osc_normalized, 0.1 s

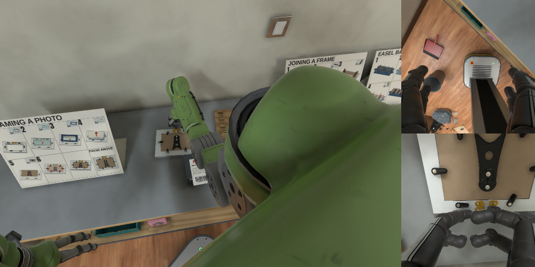R 534 -430 37, 0 0 -100, 69 72 0, 0, tips 1 1 147, 18 11 108, -18 11 108, -18 -11 108. L 346 176 205, 0 0 -100, 0 -100 0, 126, tips 18 74 147, 18 -74 147, -18 -74 147, -18 74 147. Base. Head -48 55. Camera 82 -56 804, 38 -43 -82, -75 -67 0

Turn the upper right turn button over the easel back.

[-0.020, 0.019, 0.001, 0.000, 0.000, 0.000, 1.00, 0.000, 0.000, 0.000, 0.000, 0.000, 0.000, 0.000, 0.000, 0.000, 0.000, 0.000, 0.000, 0.000, 0.000, 0.000, 0.000, 0.000, 0.000, -1.00, 0.000, 0.000, 0.000, 0.000, 0.000, 0.000, 0.000, 0.000, 0.000, 0.000, 0.000, 0.000, 0.000, 0.000, 0.000, 0.000, 0.000]
